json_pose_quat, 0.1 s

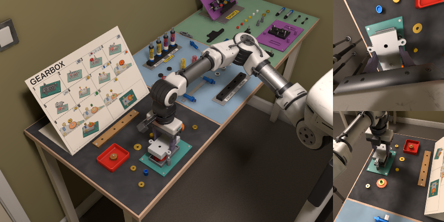R 568 350 71, 0 0 -100, 98 21 0, 55. Camera -7 815 952, 55 -45 -70, -64 -77 0
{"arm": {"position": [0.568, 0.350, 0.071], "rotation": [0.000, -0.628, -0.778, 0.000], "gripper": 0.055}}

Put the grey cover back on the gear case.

{"arm": {"position": [0.568, 0.350, 0.058], "gripper": 0.044}}
